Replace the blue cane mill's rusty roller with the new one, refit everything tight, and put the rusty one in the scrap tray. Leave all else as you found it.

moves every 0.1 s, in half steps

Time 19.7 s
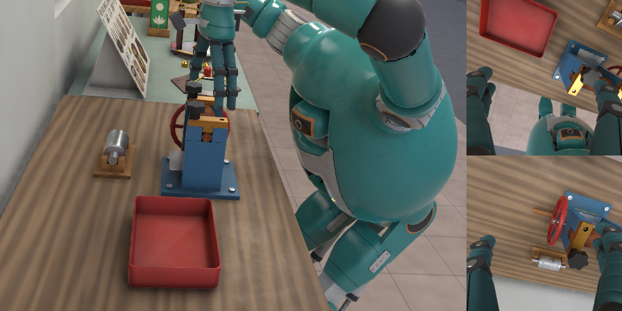C526 R502589553500600501541501409126t500425646i512574647m488574647e480543622 L501579478500600501459500591126t500575645i512426647m488426647e561534435

hold
B499502497
B496507490
B493514479
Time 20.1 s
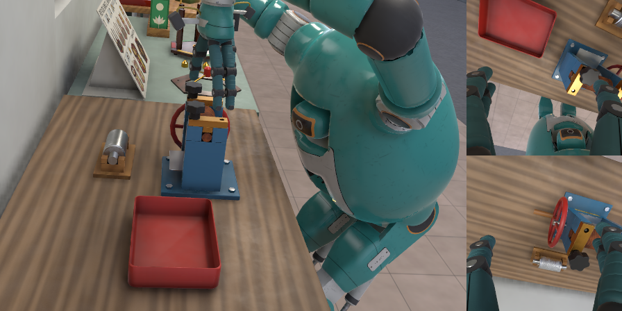C526 R503589553500600500539500408126t500425646i512574647m488574647e482543623 L501579479500600500461500592126t500575645i512426647m488426647e561534435

B489522470
B487528462
B485531457
B484533453
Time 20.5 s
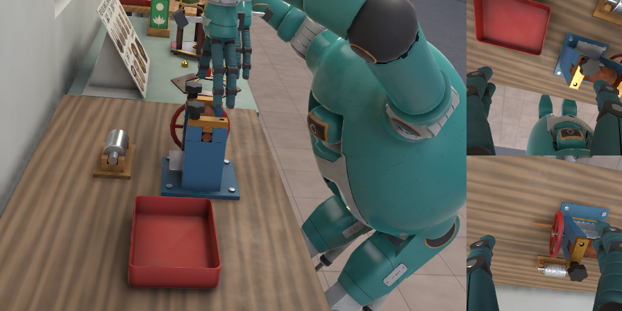C526 R514589555500600501528501404126t500425646i512574647m488574647e500543627 L503579481500600501472500596126t500575645i512426647m488426647e557534431

B484533452
B485532454
B486530458
B488525465
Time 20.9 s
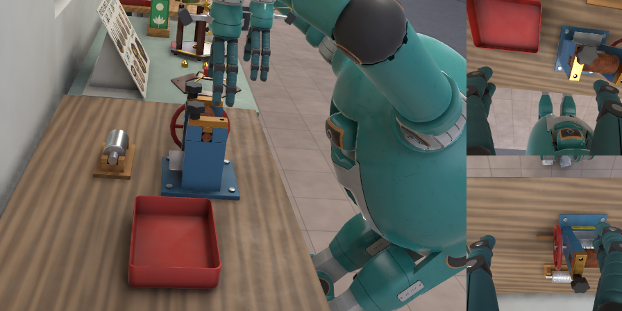C526 R525589556500600501516501401126t500425646i512574647m488574647e523543629 L505579484500600500484500599126t500575645i512426647m488426647e552534427

B490519473
B494512482
B498505492
hold
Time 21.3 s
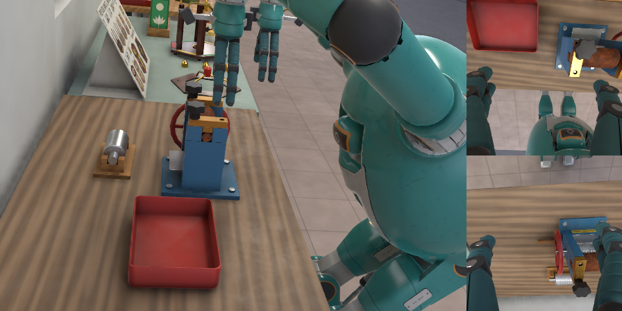C526 R530589556500600501510501401126t500425646i512574647m488574647e532543629 L506579485500600501490499600126t500575645i512426647m488426647e550534425

hold
hold
hold
hold
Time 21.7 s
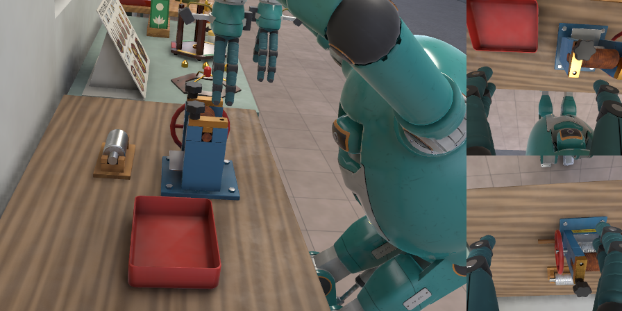C526 R530589556500600501510501401126t500425646i512574647m488574647e532543629 L506579485500600501490499600126t500575645i512426647m488426647e550534426

hold
E500499
E500489
E500476
E500469
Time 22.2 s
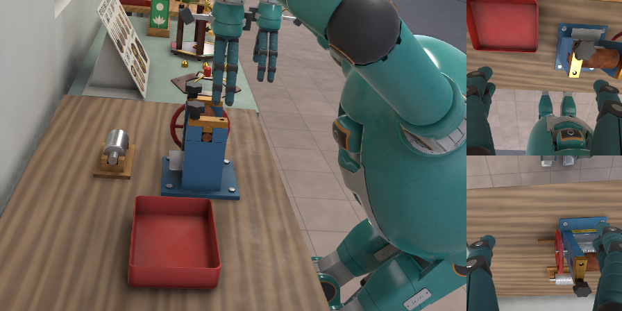C526 R530589556500600501510501401126t500425646i512574647m488574647e532543629 L506579485500600501490500600126t500575645i512426647m488426647e550534426

E500476
hold
hold
hold
hold
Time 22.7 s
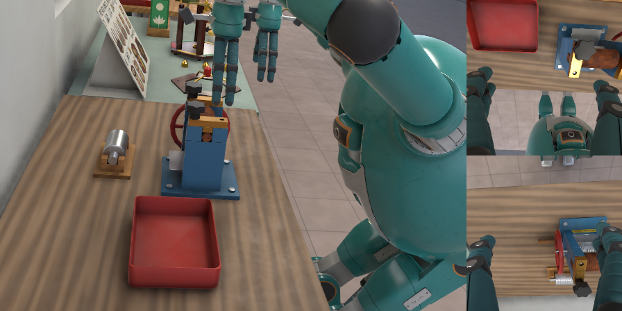C526 R530589556500600501510501401126t500425646i512574647m488574647e532543629 L506579485500600501490500600126t500575645i512426647m488426647e550534426

hold
hold
R493502511500514500500t500505500i500495500m500495500 L493498511500514500500t500495500i500505500m500505500
R487502521500532500500t500512500i500488500m500488500 L486498523500534500500t500488500i500512500m500512500
R483504529500556500500t500511500i500489500m500489500 L480498532500562500500t500488500i500512500m500512500
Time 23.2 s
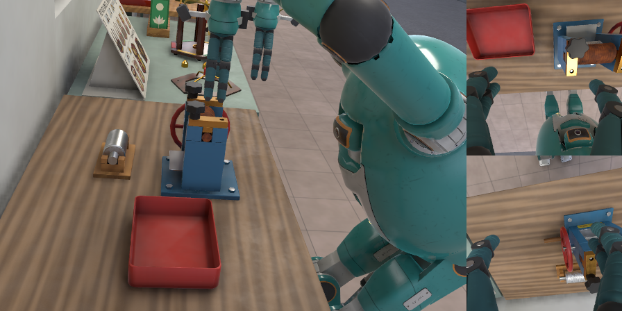C526 R528589559500600501493501400115t500433646i512565647m488565647e533544631 L504578488500600501508499600115t500567646i512435647m488435647e548535428

R482504531500580500500t500510499i500490499m500490499 L477498536500586500500t500490500i500511500m500511500
R482502531500596500500t500507499i500490499m500490499 L476500537500600500500t500493500i500511500m500511500e468510538
R481502526500606500500t500506500i500489500m500489500 L476500539500608502500t500495500i500511500m500511500e470510538
R482504522500610500500t500506500i500488500m500488500 L477504536500610502500t500495500i500511500m500511500e469516536
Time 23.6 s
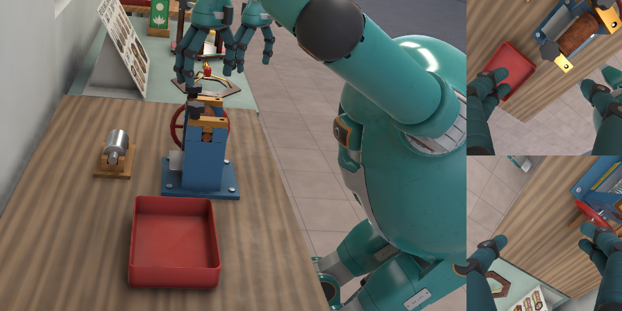C526 R525590564500600500435501424095t500442645i512554646m488554646e538544636 L499578496500600500568500573095t500558646i512446647m488446647e541537435

R483504519500610500500t500506500i500487500m500487500 L480510532500604500500t500494500i500511500m500511500e472518532
R481502512500610500500t500508500i500488500m500488500 L481518528500586500500t500492500i500511500m500511500
R479502509500610500500t500508500i500488500m500488500e509492504 L486524523500564500500t500492500i500511500m500511500
R478502505500610500500t500509500i500490500m500490500e508488500 L490530514500536500500t500491500i500511500m500511500
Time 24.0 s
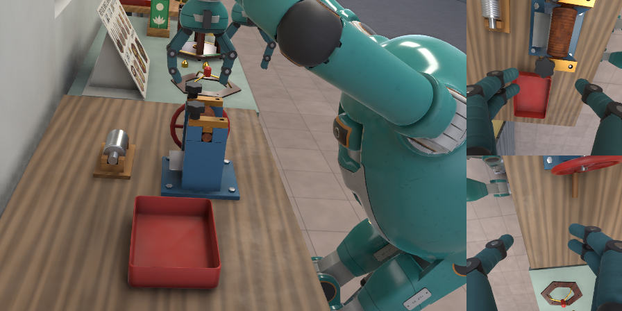C526 R520590568501600500400501507070t500451646i512538647m488538647e541543638 L495583502500600500599499514071t500549646i512461647m488461647e535542441

R477502501500610500500t500509500i500495500m500495500 L497532505500514502500t500491500i500505500m500505500
R474504496500610500500t500509500i500496500m500496500 L500522500t500491500i500505500m500505500
R471504493500608500500t500510500 L500506500500500500500t500491500
R467504490500602500500t500503500i500496500m500496500e494486484 Lt500498499i500504499m500504499
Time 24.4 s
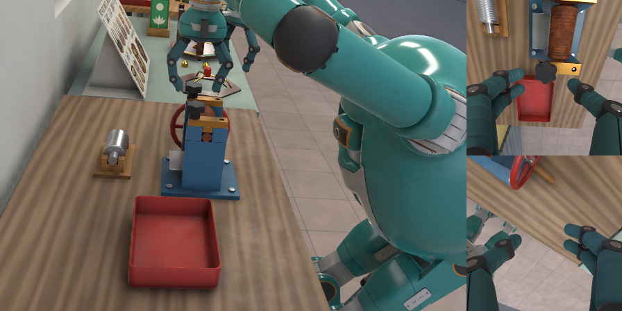C526 R515591567501600500430500572055t500461646i512533647m488533647e540541637 L495586503500600500599500511056t500539646i512466647m488466647e534544441

R466504490500588500500t500513498i500488498m500488498 Lt500487498i500512498m500512498
R467502490500560502500t500502500i500498500m500498500 Lt500497500i500502500m500502500
R473502493500536502500t500502500i500503500m500503500 Lt500487498i500507499m500507499
R484502496500518500500m500506501 Lt500501501i500495501m500495501
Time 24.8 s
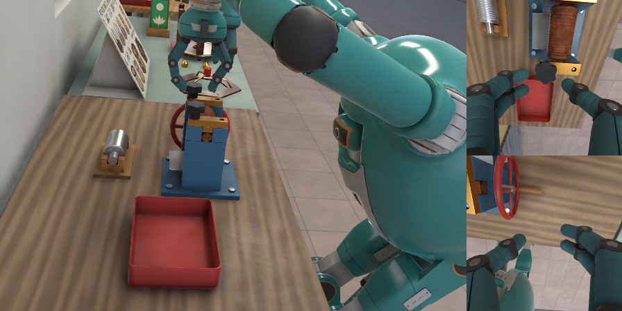C526 R508592565500600500474500596046t500467645i512530646m488530646e538539633 L495586503500600500599500511039t500529645i512473646m488473646e534544441

Lt500502500
R500500500
Li500497500m500497500
L500502500
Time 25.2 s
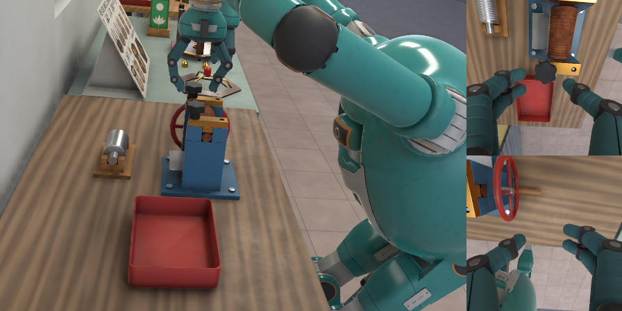C526 R508592565500600500475500597048t500467645i512532646m488532647e538539633 L495586503500600500599500511048t500533645i512468647m488468647e534544441

L503516497
L503532495
L501542494
L500542498t500496500i500504500m500504500
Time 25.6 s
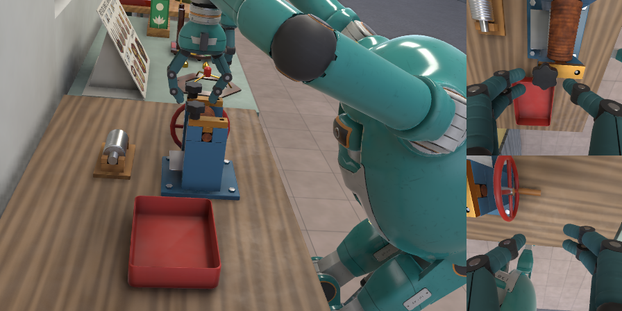C526 R508592565500600500474500597048t500467645i512532646m488532647e538539633 L496593502500600500599500511049t500533645i512468647m488468647e534546439

L500534500t500492500i500507500m500507500
L500520500t500492499i500507499m500507499
L500510500t500498500i500503500m500503500
Li500505500m500505500
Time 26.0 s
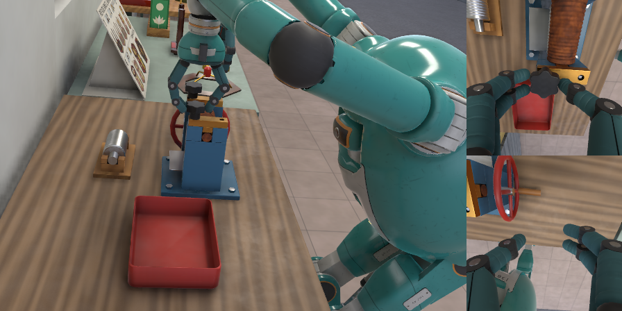C526 R508592565500600500474500597048t500467645i512532646m488532647e538539633 L496597502500600500599500511036t500527645i512474646m488474646e533549438

hold
L500500500500492500500t500497500i500502500m500502500
L500500500500454500500t500484496i500511497m500511497
L500500500500414500500t500472489i500520493m500520493e508482500
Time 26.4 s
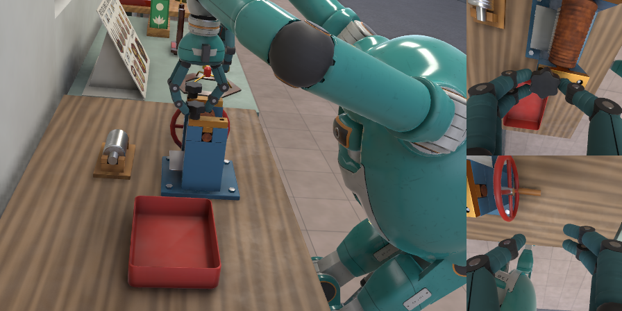C526 R508592565500600500474500597048t500467645i512532646m488532647e538539633 L496598502500600500594500534031t500525645i512477646m488478646e533549438

L500498502501394502500t500470486i500523491m500523491
L500498502500390502500t500473488i500520492m500519492
L498498500500390500500t500474489m500519493
L496498499502390500500t500476491i500519494m500518494e509478504
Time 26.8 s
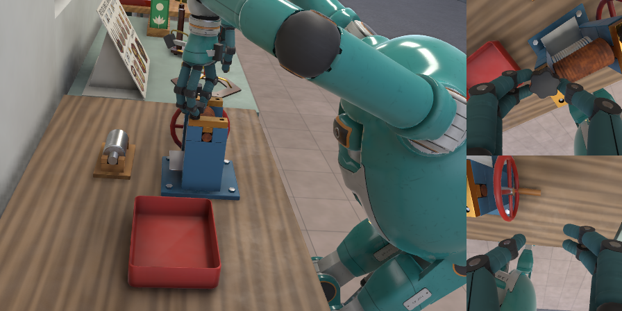C526 R508592565500600500474500597048t500467645i512532646m488532647e538539633 L496598502501600500539500592029t500524645i512478646m488479646e535545439

L496498499501390502500m500517494
L496498499500390502500t500477491i500518494
L496498499500390500500t500478492m500516495
L496498499500390502500i500517494m500515495e511476505
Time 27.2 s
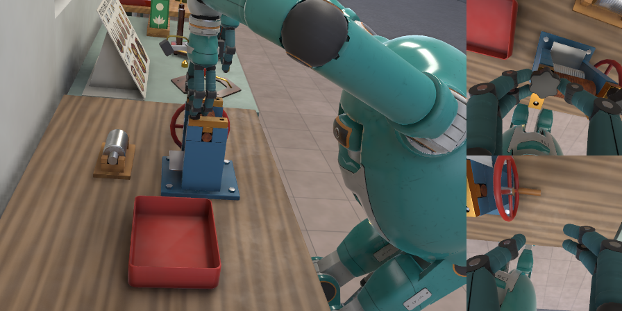C526 R508592565500600500474500597048t500467645i512532646m488532647e538540633 L496598502501600500459500591029t500524645i512478646m488478646e537541439

L497498497500390502500t500479492
L497498497500390502500
L497498497500388502500t500479493i500516495e513476507
L497498495502390500500t500480493
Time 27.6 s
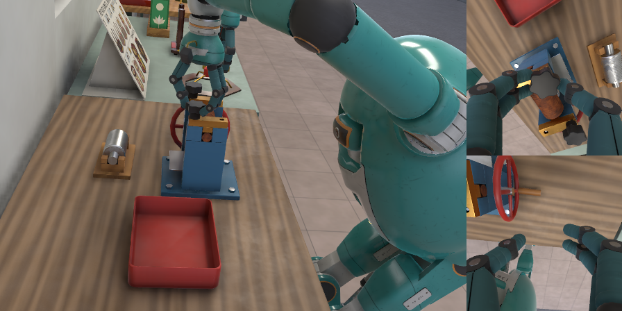C526 R508592565500600500474500597048t500467645i512532646m488532647e538539633 L496597503500600500409500541030t500524645i512478646m488478646e539536441

L497498495502390500500m500514496
L499498496500390502500e512476511
L499498496498390501500
L499498496500390500500
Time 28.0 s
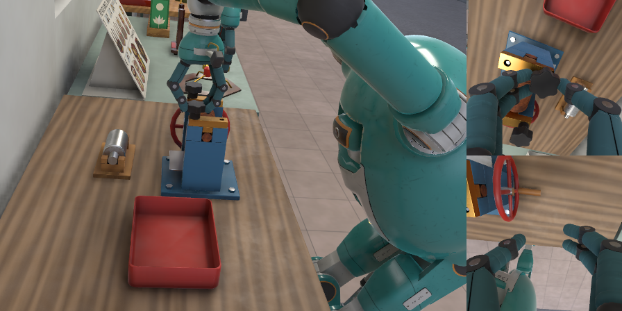C526 R507592565500600500474500597048t500467645i512532646m488532647e538539633 L496597503500600500412500452030t500524645i512477646m488478646e541531443

L499498496500390500500t500482494i500515496m500513496e506492501
L501498496500388500500
L501498496500390500500i500515495e505496497
L503498497500390502500t500487496i500511497m500510497
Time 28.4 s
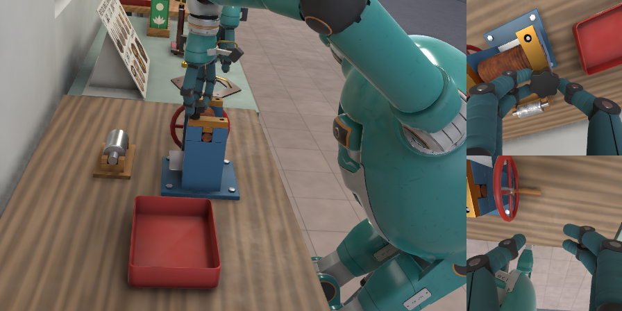C526 R507592565500600500474500597048t500467645i512532646m488532647e538539633 L495597502500600501477501403030t500524645i512477647m488478646e542530444

L503498497500390500500t500495499i500504499m500503499
L502498499500398500500t500501500i500499500m500499500
L502498499500436500500t500502500i500498500m500498500
L502500499498486500500t500503500i500497500m500497500
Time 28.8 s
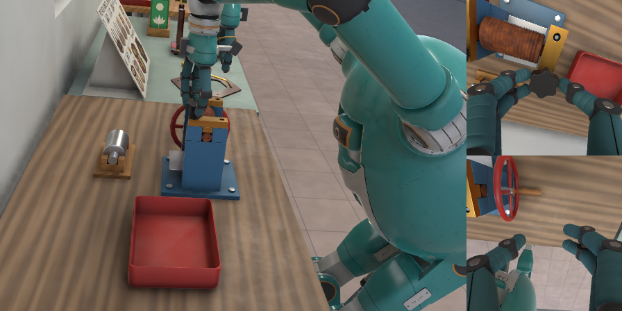C526 R508592565500600500474500597048t500467645i512532646m488532647e538539633 L496597502500600500535500406035t500527645i512475647m488475647e544526445

L500500500498546500500t500504500i500496500m500497500
L500500500500594500500i500495500m500495500
L500500500500614500500t500503500i500497500
L500500500498618500500
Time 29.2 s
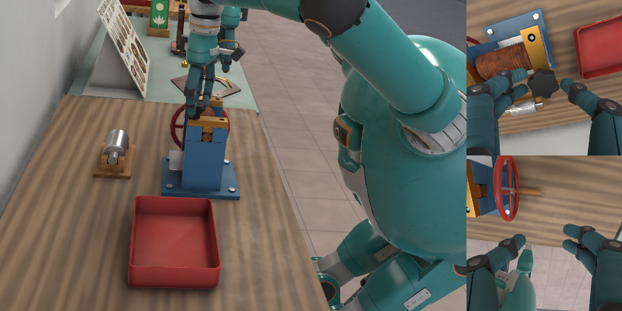C526 R508592565500600500474500597048t500467645i512532646m488532647e538539633 L496597502500600500467500406043t500530645i512470647m488470647e542530443

L500500500499618498500m500499500e488522491
L500500500500618498500
L500500500500618500500
L500502500500618500500
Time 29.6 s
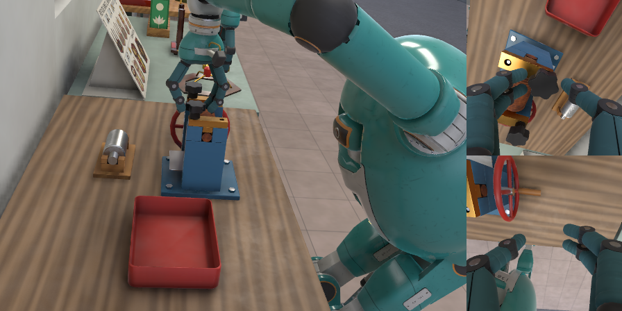C526 R508592565500600500474500597048t500467645i512532646m488532647e538539633 L496597502500600500406500466044t500531645i512470647m488470647e539536441

L500500500500618500500e491518494
L500500500498618500500
L500500500498618500500
L500500500500618500500
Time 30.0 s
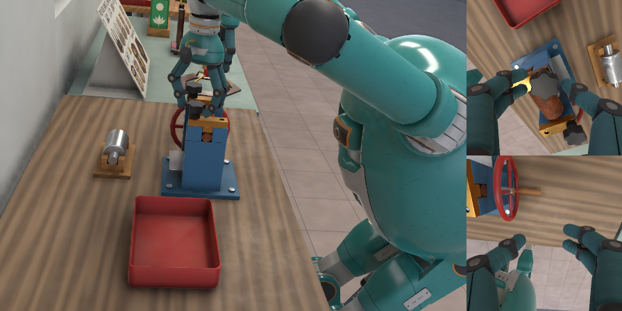C526 R508592565500600500474500597048t500467645i512532646m488532647e538539633 L496597502500600500415500552044t500531645i512470647m488470647e537540439

L500500500500618498500e493518494
L500502500499616498500
L500500502500618500500
L500500500500618500500
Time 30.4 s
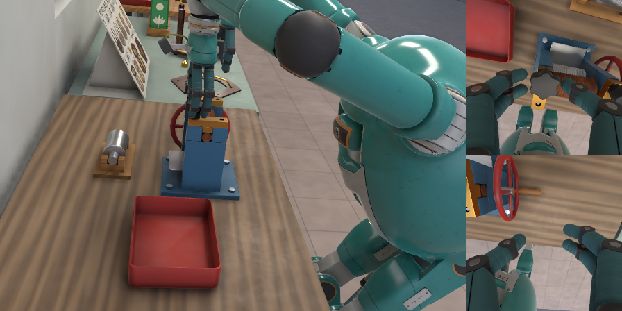C526 R508592565500600500474500597048t500467645i512532646m488532647e538539633 L496597502500600500486500599044t500531645i512470647m488470647e535545438

L500500500500618500500e494514499
L500500500498618500500
L500500500498618500500
L500500500500618498500
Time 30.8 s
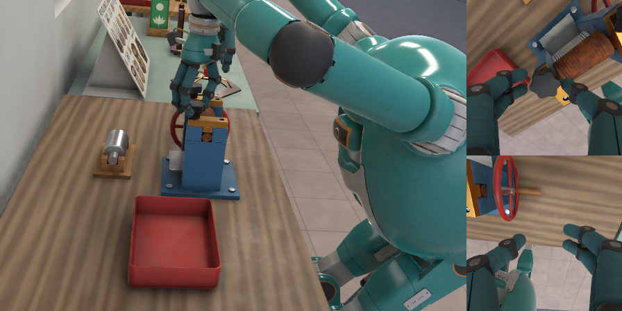C526 R508592565500600500474500597048t500467645i512532646m488532647e538540633 L496597502500600500569500573044t500531645i512470647m488470647e533549438

L500500500500618498500e494514501
L500500500500618500500t500496500i500505500m500504500
L500502500500620500500t500495500i500506500m500505500
L500502500498610500500t500495500m500505500
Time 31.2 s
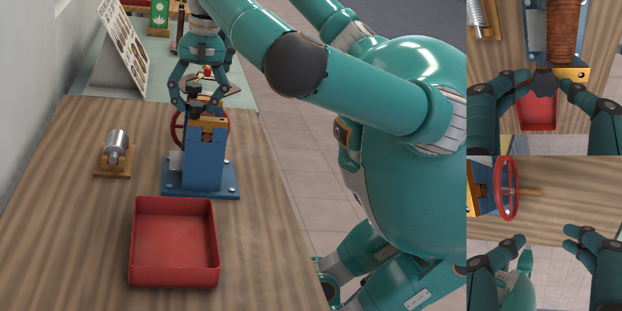C526 R508592565500600500474500597048t500467645i512532646m488532647e538540633 L496597502500600500600500493037t500528646i512475647m488473647e532553438

L500500500498568500500t500501500i500505500m500505500
L500500500500524500500t500497499i500503499m500502499
Lt500486495i500511496m500510497
Lt500474490i500519493m500517494
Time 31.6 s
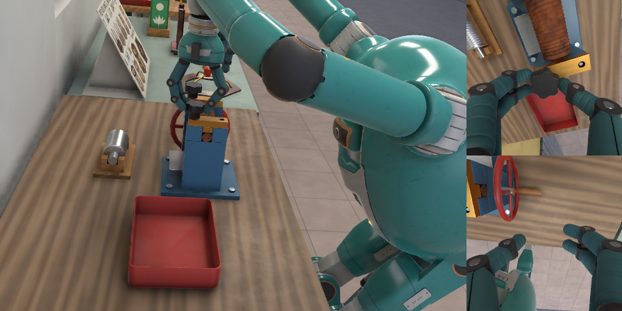C526 R508592565500600500474500597048t500467645i512532646m488532647e538540633 L496597502500600500596500473031t500525645i512477646m488477646e531554438

L500498500500492500500t500471487i500523491m500521492e501490502
L500498500500450500500t500473489i500522492m500520493e504486501
L500498502500406500500t500478492i500519494m500516495
L500498502500386500500t500482494i500516495m500513496
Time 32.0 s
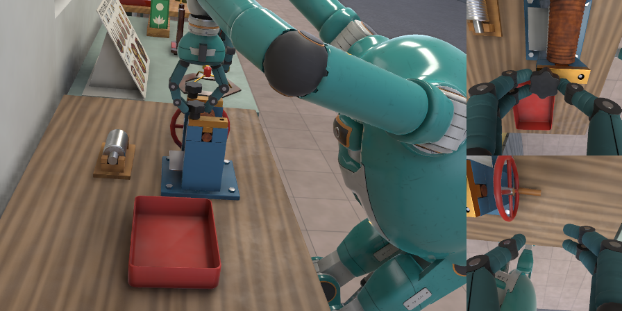C526 R508592565500600500474500597048t500467645i512532646m488532647e538539633 L496597502500600500600500509030t500524645i512477646m488478646e532552438

L500498502501382502500i500515495m500512496e508480500
L498498501501382502500t500480493i500517495m500514496
L498498501500382500500t500478492i500518494m500515495
L498498501500382500500t500476490i500520493m500517494e508480502
